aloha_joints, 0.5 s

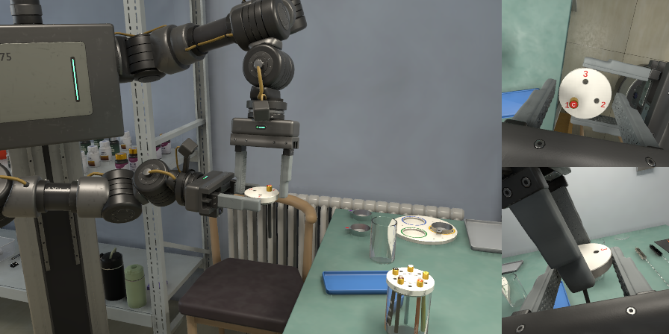R joints 52 -17 -84 66 26 -29 -137, 599 310 1065, 74 67 -3, 68 -74 3, 59. L joints 111 41 -112 91 -69 15 94, 598 313 1082, 15 -16 -98, -74 -68 0, 69. Torso joints 799. Camera 1279 -42 1349, -86 42 -28, 45 89 -2
[1.939, 0.724, -1.959, 1.590, -1.201, 0.261, 1.635, 0.63, 0.912, -0.293, -1.472, 1.143, 0.448, -0.514, -2.398, 0.54, 0.799]

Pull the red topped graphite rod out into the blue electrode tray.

[1.912, 0.915, -1.878, 1.670, -1.017, 0.267, 1.486, 0.63, 0.912, -0.292, -1.471, 1.144, 0.448, -0.513, -2.398, 0.45, 0.799]
